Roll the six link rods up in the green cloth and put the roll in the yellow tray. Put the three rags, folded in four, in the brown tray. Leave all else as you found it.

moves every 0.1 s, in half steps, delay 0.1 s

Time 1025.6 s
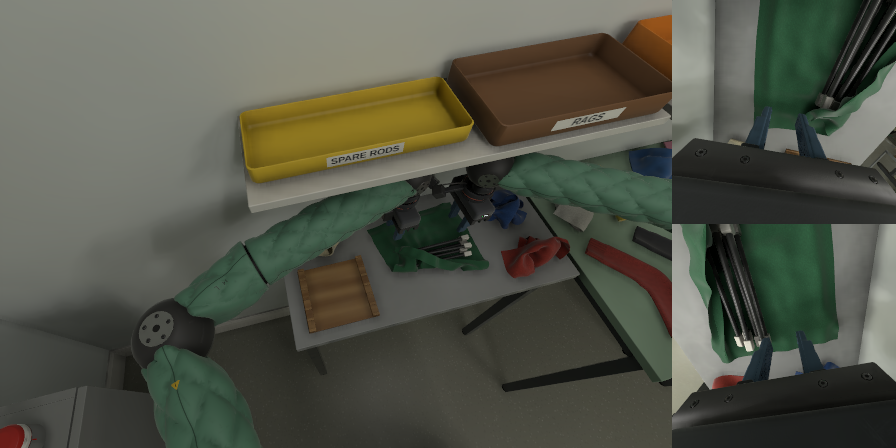C558 R577677355499600500471500596034e695623308 L535677353499600500530500405034e436626275

R520494446e525506487
R522500445500502500500 Le506512505
R520496449500502500500e522508487
R519490450500502500500
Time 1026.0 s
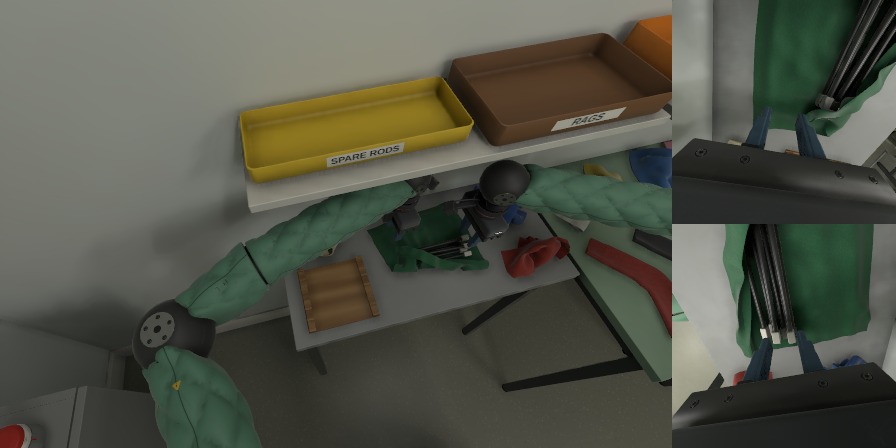C558 R582676345499600501472499596034e702622304 L535676353500600500530500405034e436625275

R518500449498502499500
R517496456 L498496499
R513496461
R512498468500502500500
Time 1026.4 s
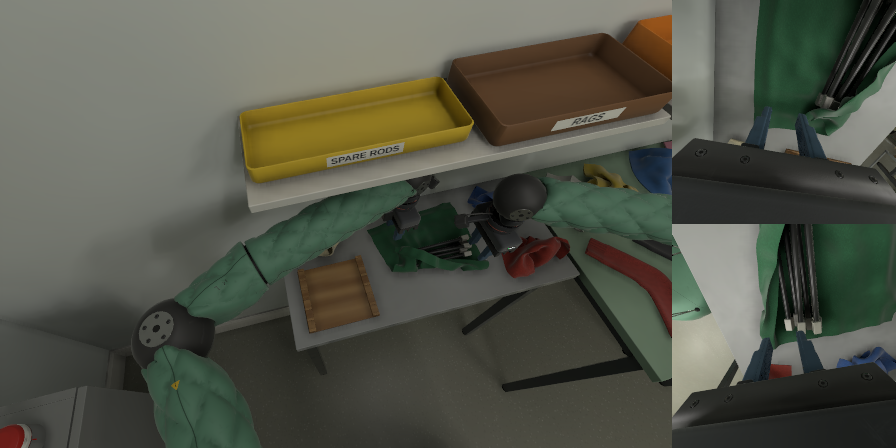C558 R585676337500600500473500596034e706624302 L535676353499600500530500405034e436626275

R508496475
R505498485
hold
hold
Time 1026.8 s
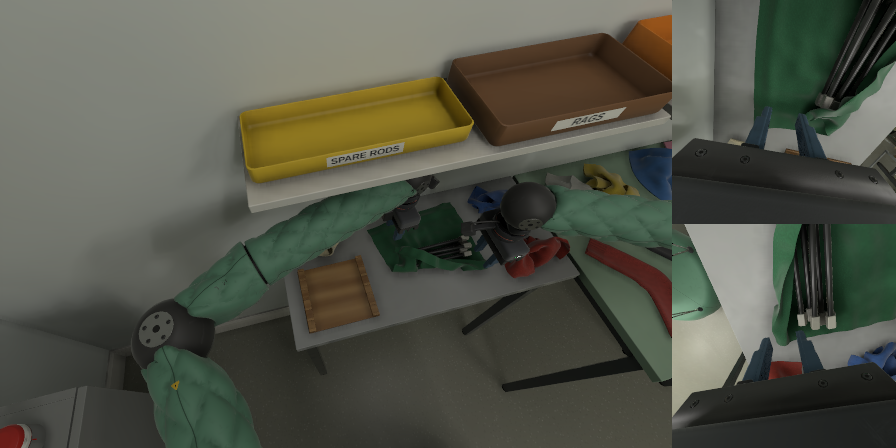C558 R587676333500600500474500597034e709624300 L535676353499600500530500405034e436626275

hold
R500496506500500500496 L507500501501500498500
R503498515500500500493 L517502502501500496500
R506500524500502500500 L526504504502502494500
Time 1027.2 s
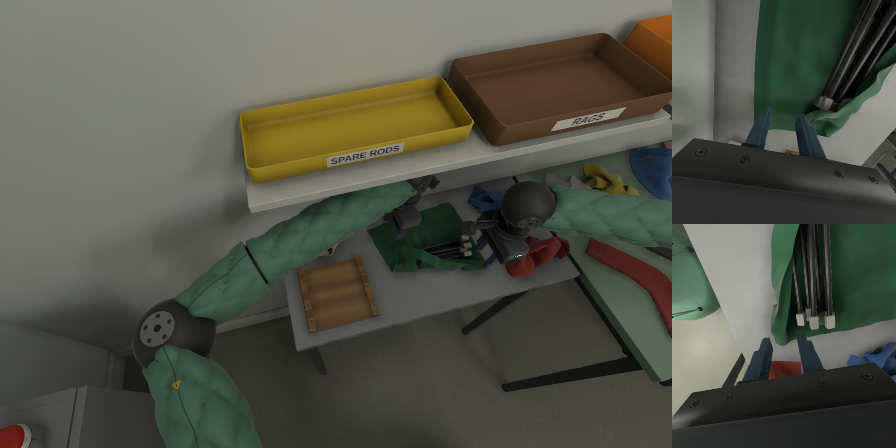C558 R587676334500600500474500597034e709624300 L536677353500600500530500405034e436626275

R506500529500502500490 L529506506501502493500
R507500532500502500500e491502508 L533508508502502491500e522512517
R507500532500502500497e492500506 L533508508502502491500e525516517
R508500531 L532506506504502493500e521520513
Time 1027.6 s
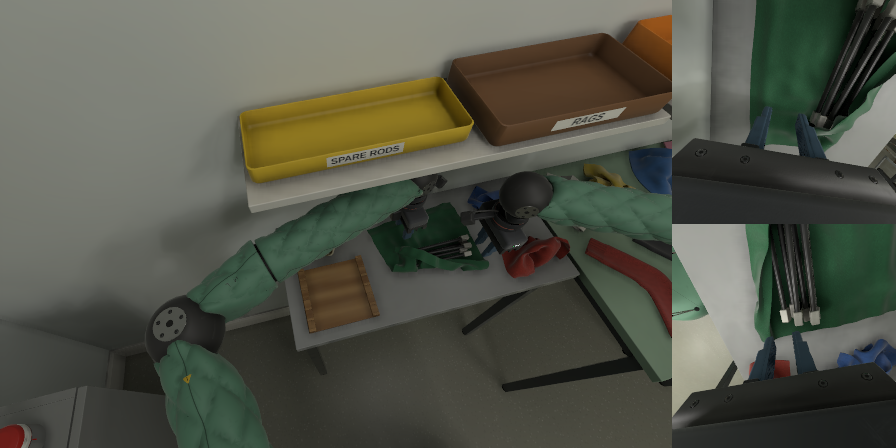C558 R589677341500600500475500597021e708624300 L543679355506600501529499404034e440628277

R506502526501502498497 L527508505502502494500e519520511
R503504521 L520510504501502496500e519516511
R501504514 L514510502e516522509
R501506508 L506512500501500498500e509520505
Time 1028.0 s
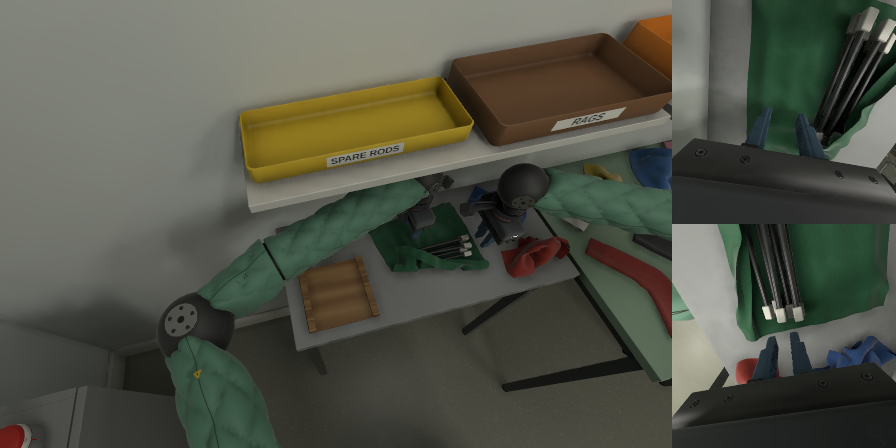C558 R590678346500600500476500597018e708624301 L548682356509600502528499404034e442631279

R499510504e492514506 L501514498501500498500
R497516500e492512506 L497516497e507518504
R496514502 L498512499
R496524499 L498518496
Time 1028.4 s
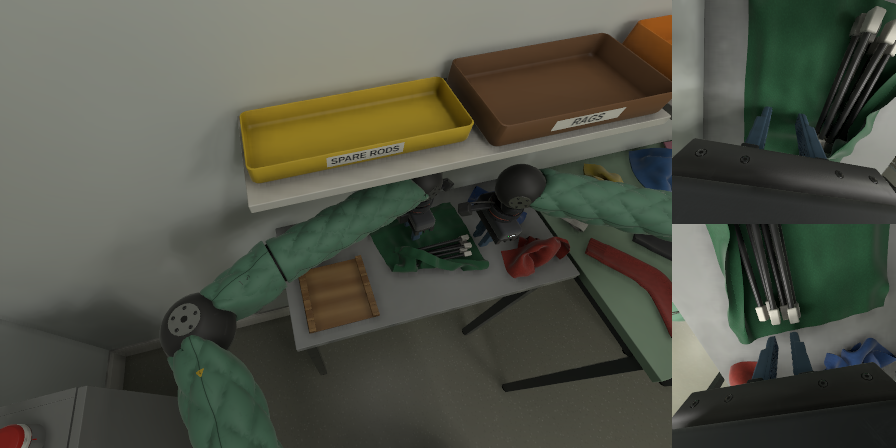C558 R590681347500600500476500597018e707625301 L548685356510600502528500404034e442631279

R497518500 L498508499
R497514497
R497508497
R496504499
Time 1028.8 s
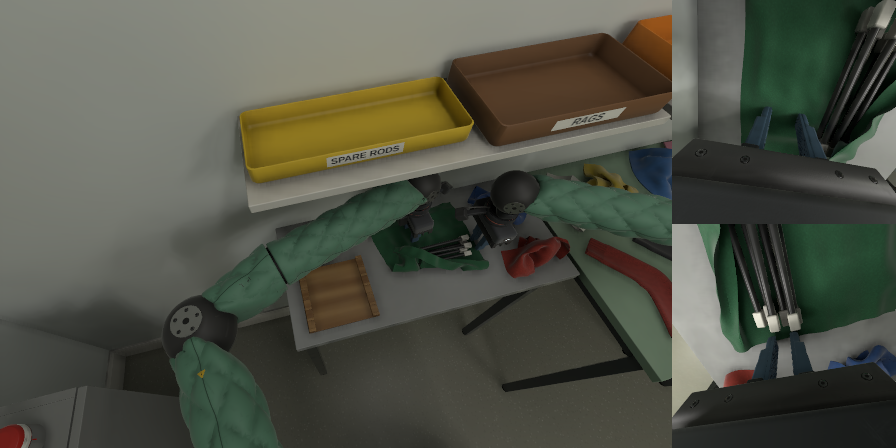C558 R590685347500600500476500597018e707627301 L548686356510600503528500404034e442634279

R494500498
R493496496
R491496495
R490496496
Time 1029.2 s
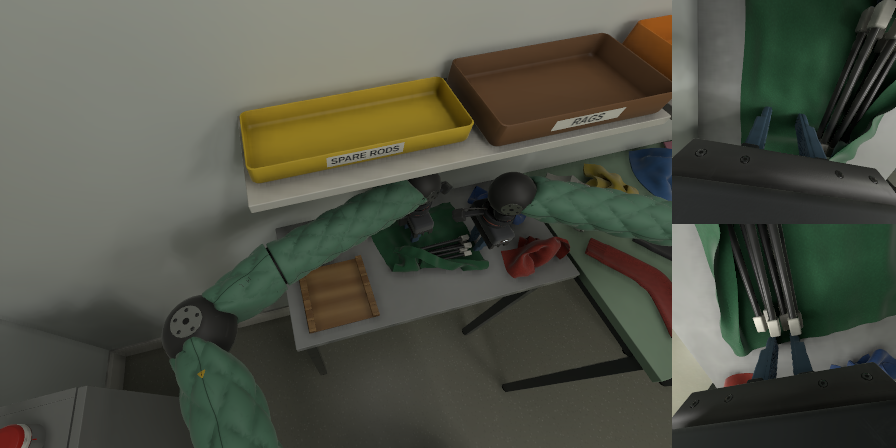C558 R588686347500600500476500597018e706628302 L548686356510600503528500404034e442634279

R490496496
R490496496
R488496495
R490496496
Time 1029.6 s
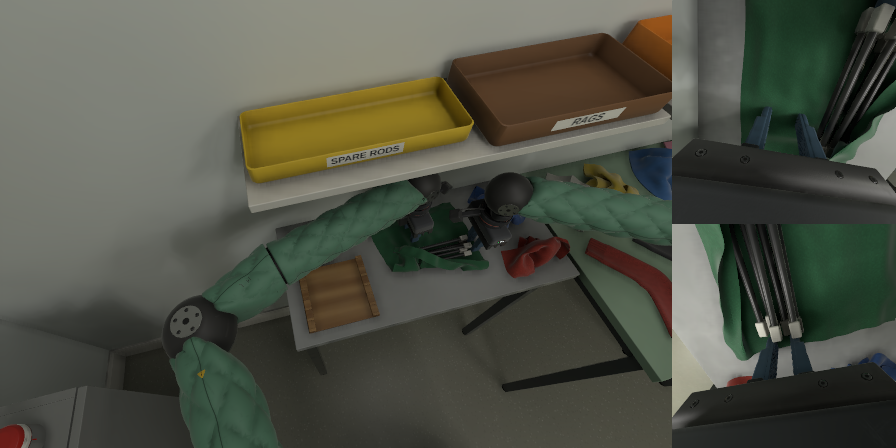C558 R586686347500600500476500597018e704628303 L548686356510600503528500404034e442634279

R493496496
hold
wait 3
R498494499 L500494497
R501490498 L498486499
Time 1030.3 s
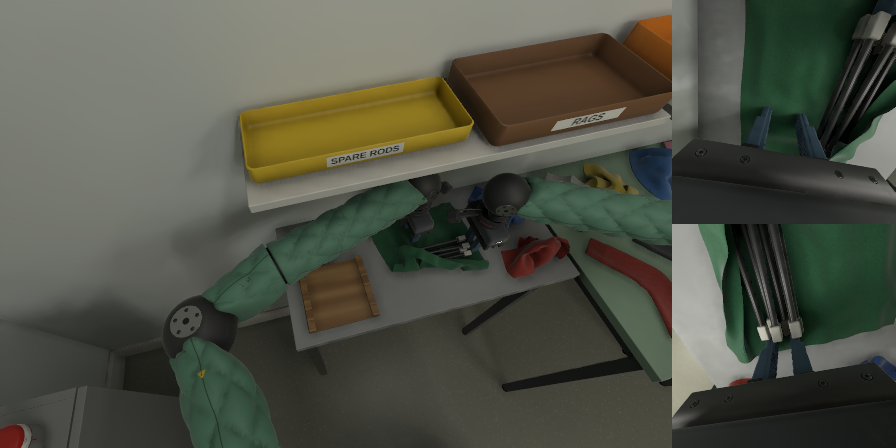C558 R586686346500600500476500597018e704628303 L548686356510600503528500404034e442634279

R503488500 L498478499
R503484497 L497474497
R501480496 L498474496
R500478494 L495476496
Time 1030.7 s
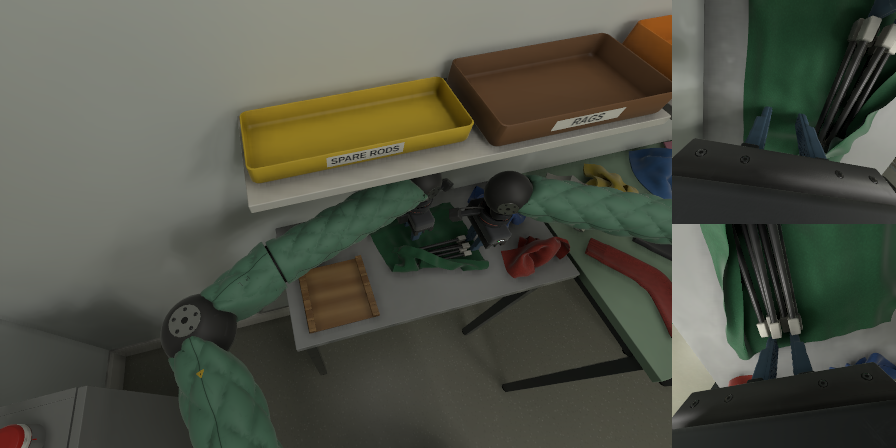C558 R586684346500600500476500597018e704627303 L548683356510600502528500404034e442632279

R500476494 L490480494
R501474493 L482484490
R501474490 L473486485499500502500
R499478489500500500503 L465486483500500503500
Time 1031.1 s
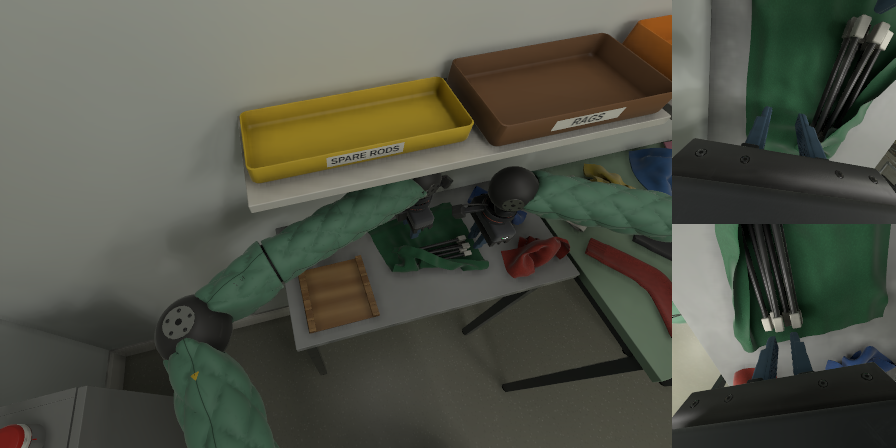C558 R586680346500600500476500597018e705626303 L546680355510600502528500404034e440631278

R499486486500498500500e499496502 L456486480499500504500e475492483
R499490480500496500506e499496502 L452488477499500504500e475494483
R494492474500492500500 L454490476499500504500e473494482
R491492468500488500503e493504505 L457492476
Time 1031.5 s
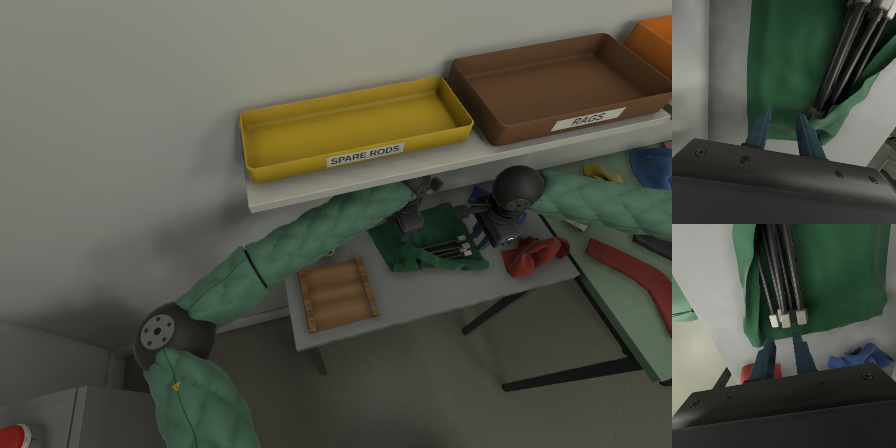C558 R586677343500600500475500597024e706624302 L538678352507600502528500404034e434628274

R490494465500486500500e493502505 L465492480500500503500e479500487
R491492468500486500503 L472490486e488506492
R494500471500488500500 L485500490499500502500e497514500
R494494479500492500500 Le505506504
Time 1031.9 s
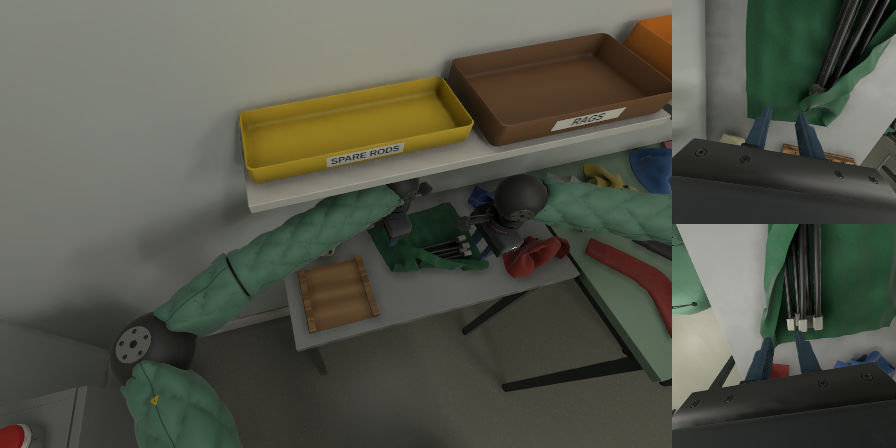C558 R585676336500600500465500594030e706624302 L530677348505600502528500404034e428627269

R496494486500496500500
hold
hold
hold
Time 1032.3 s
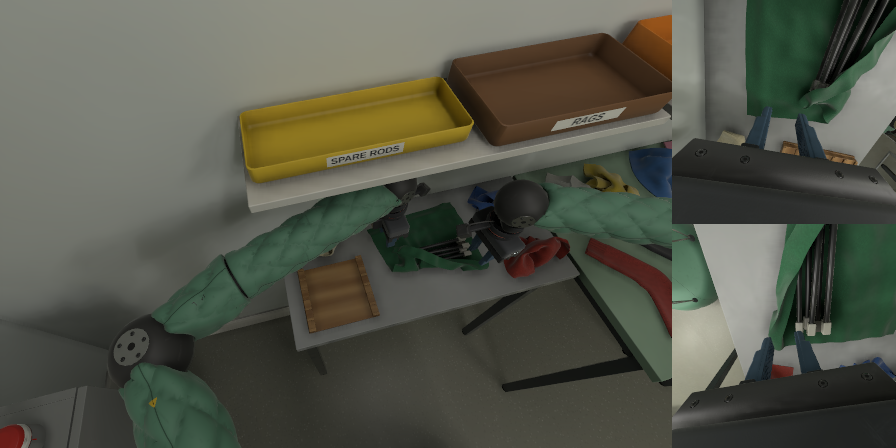C558 R584676334500600500462500593030e706624302 L530676348505600501528500404034e428627269

R504500498500502500500
R511502496500504500500
R517504496500504500500e507502495
R518506494500506500500
R518508494500506500500
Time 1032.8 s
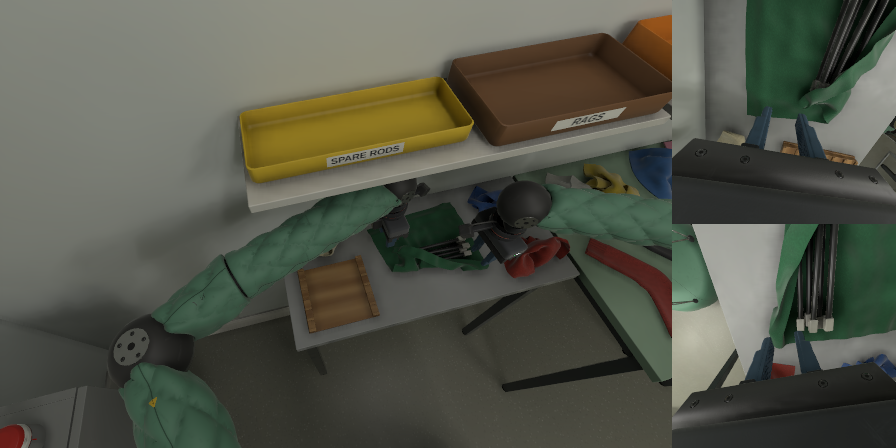C558 R586677334500600500464500593030e708624300 L530676348505600501528500404034e428627269

R517510496500506500500
R514506499
R510508498500504500500
R503512497
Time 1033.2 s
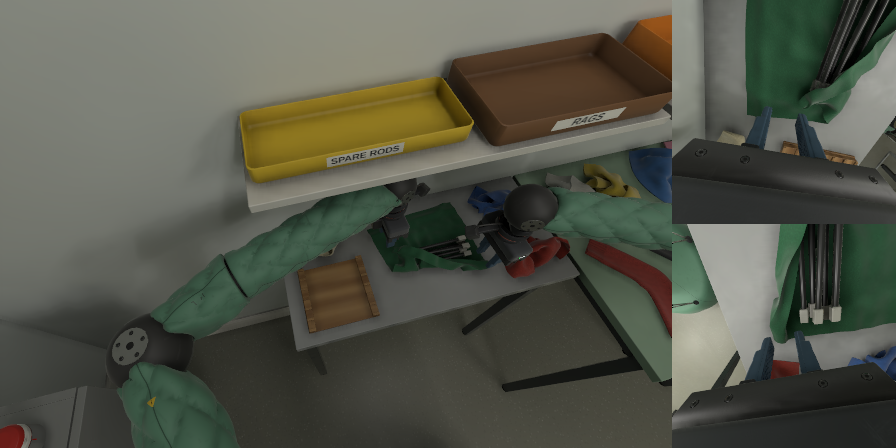C558 R590679334499600500468500595030e711625298 L530676348505600501528500404034e428626269

R500516497
R498520499
R498522499
R497516497
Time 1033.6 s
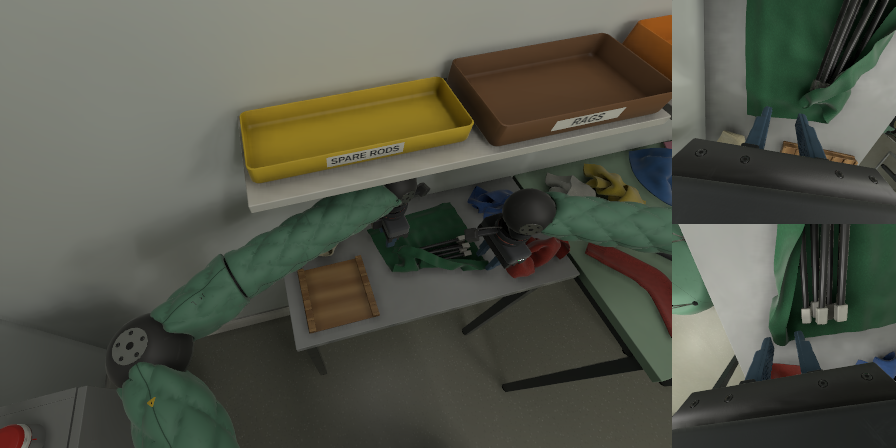C558 R591683334500600500469500595030e712627298 L530676348505600501528500404034e428626269

R498510499501500498494
hold
R499500502500500500486
hold
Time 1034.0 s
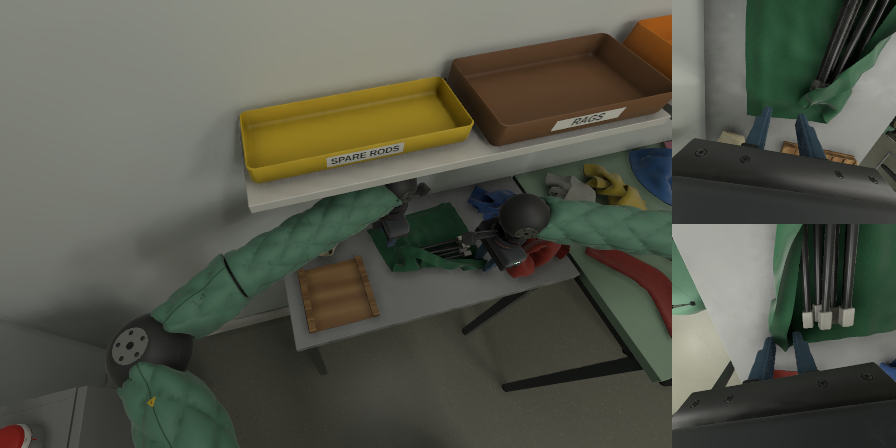C558 R591686334500600500469500595024e711628298 L530676348505600501528500404034e428626269

R497498503500500500492
R497496503
R497496503
hold
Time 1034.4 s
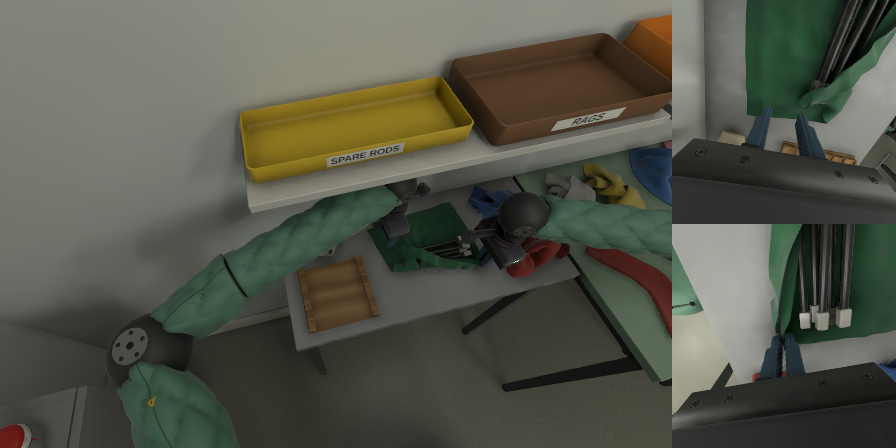C558 R590686335500600500469500595007e711628298 L530676348505600501528500404034e428626269

hold
R498496499500500500495
hold
hold
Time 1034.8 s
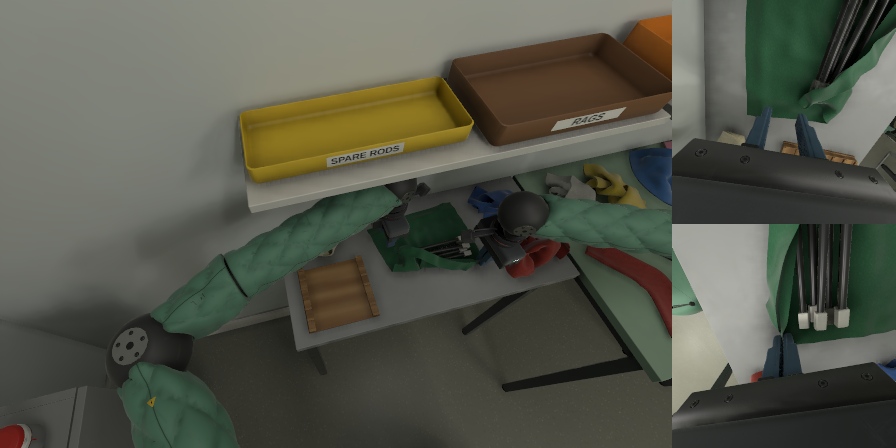C558 R590686335500600500469500595002e711628298 L530676348505600501528500404034e428626269

R500498497
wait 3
R497492500
R497484503500502500500
R498480506
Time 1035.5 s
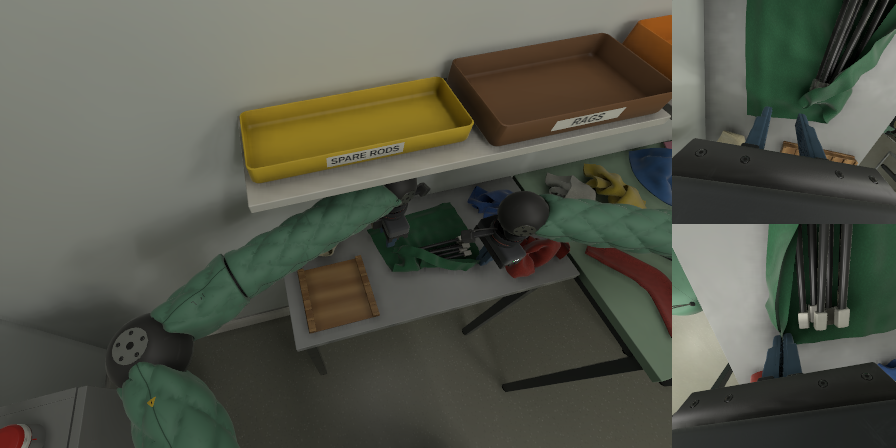C558 R590685335500600500469500595002e711628299 L530676348505600501528500404034e428626269

R496478507500504500500
R495478509
R496480510501504498500e488492511
R496484510498504499500e485494511
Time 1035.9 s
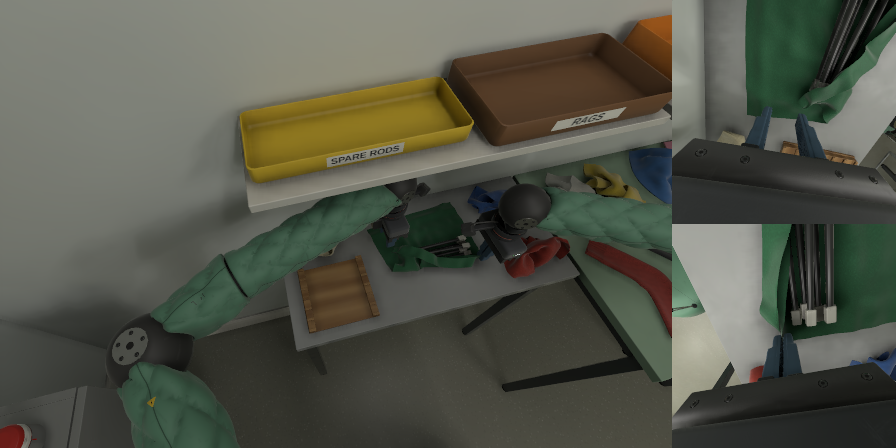C558 R590682337500600499471500596002e710627299 L530676348505600501528500404034e428626269

R495484512494504498500e483498514
R497486513489504498500e477500514 Le505506504
R498488514485504495500
R497490516485502495500
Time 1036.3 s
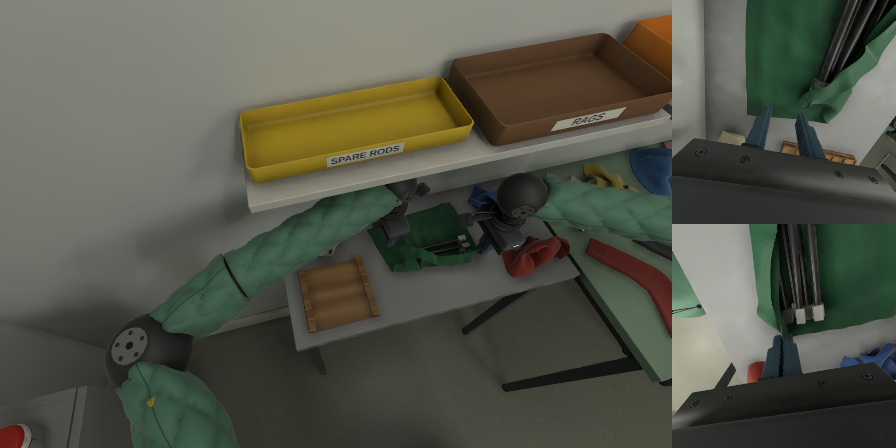C558 R589679340501600495474505596002e708625301 L530676348505600501528500404034e428626269

R495490515487502497500
R495496515489502498500
R495500515491500498500
R496502517493500499500
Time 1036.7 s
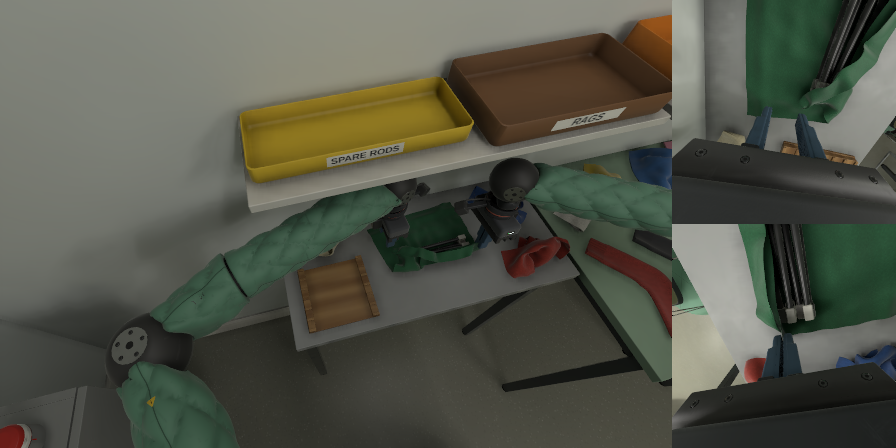C558 R589679344503599485476516596002e703625304 L530676348505600501528500404034e428626269

R497504516493500499500
R497506513
R498504509497500497500
R498500506
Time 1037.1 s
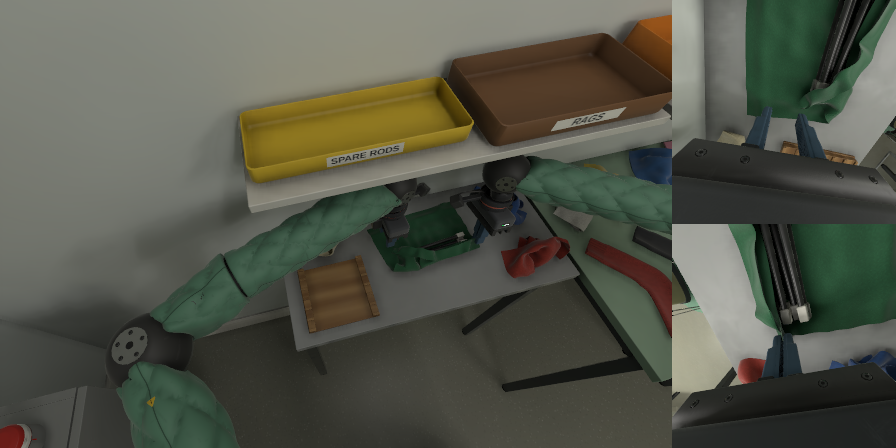C558 R588680347504598481476520595002e701626305 L530676348505600501528500404034e428626269

hold
hold
hold
R499500502502500501500
R499504504503498503500
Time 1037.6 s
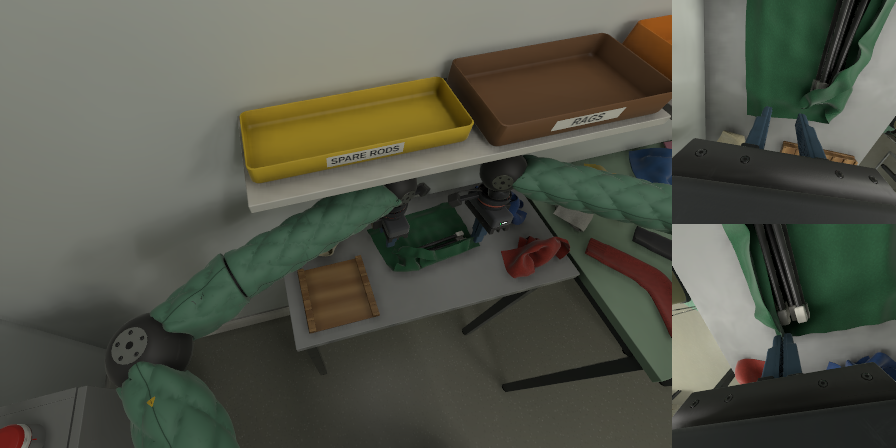C558 R588680348504598480476520595002e700626305 L530676348505600501528500404034e428626269

R498506509504498501500
R498506509507498501500
R495506509507498501500
R496508510509498502510
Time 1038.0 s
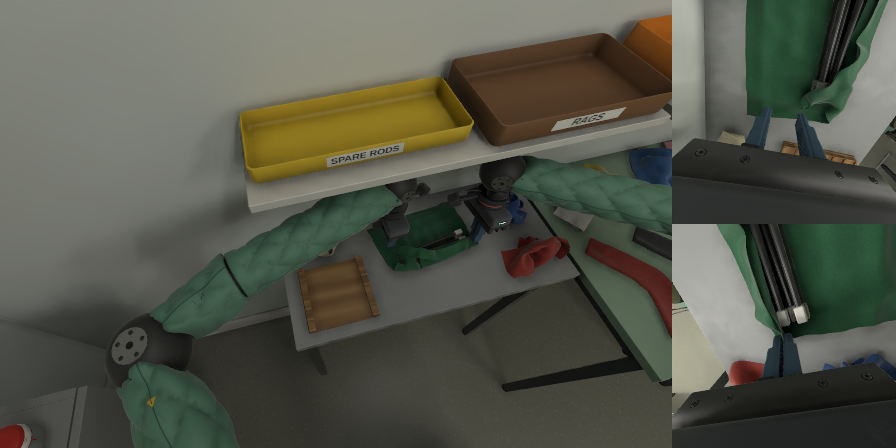C558 R588682350503599484475517595002e700627305 L530676348505600501528500404034e428626269

R495508509509500502506
R498506509511500502504
R496504507513500503500
R496504507511500502500
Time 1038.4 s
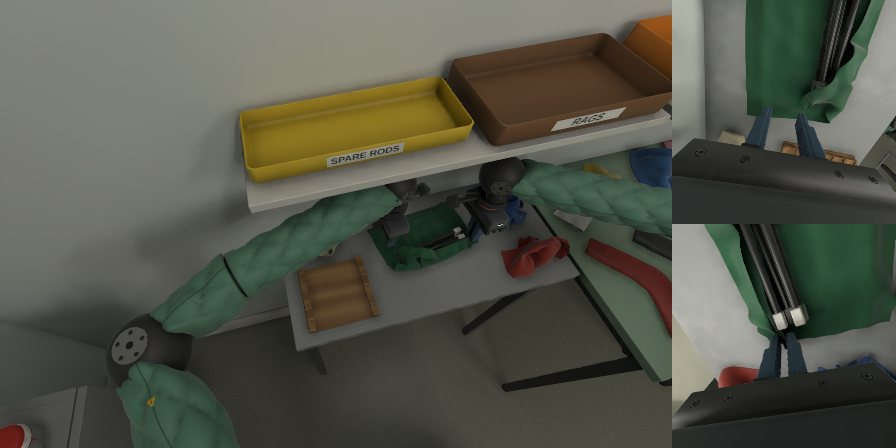C558 R587684352502599489474511596008e701627305 L530676348505600501528500404034e428626269

R498502509509500502500e495502503
R496500510507500501500e489498506
R497498513507500501500
R494498516
